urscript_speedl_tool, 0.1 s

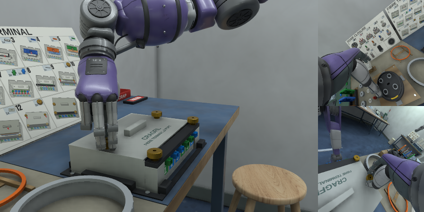R -89 172 444, -1 100 0, 12 0 -99, 18, tips 15 31 125, 24 65 125, 6 63 126, -10 40 66. L -212 -10 151, 0 100 0, 91 0 -42, 96, tips 15 12 123, 21 -106 124, 4 -106 125, -13 -107 122. Base. Camera 245, 0 25 97, 100 1 0

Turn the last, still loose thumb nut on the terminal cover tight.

speedl(in_tool([-0.003, 0.002, 0.000, -0.03, 0.02, -0.37]), a=5) # right
rq_move(249) # right
set_thumb([0.001, 0.009, -0.009]) # right
set_index([0.001, 0.012, -0.001]) # right
set_middle([0.001, 0.011, -0.007]) # right
set_ring([0.000, 0.000, 0.000]) # right
speedl(in_tool([0.000, 0.000, 0.000, 0.00, 0.00, 0.00]), a=5) # left
rq_move(0) # left
set_thumb([0.000, 0.000, 0.000]) # left
set_index([0.000, 0.000, 0.000]) # left
set_middle([0.000, 0.000, 0.000]) # left
set_ring([0.000, 0.000, 0.000]) # left
set_base([0.000, 0.000, 0.00])
